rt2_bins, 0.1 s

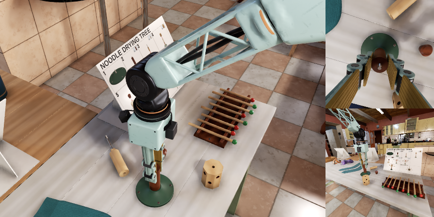R 961 -65 105, 0 0 -100, 17 -99 0, 32. Camera 653 400 856, 38 -63 -67, -86 -51 0

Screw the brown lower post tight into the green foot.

0 128 128 128 128 128 127 183
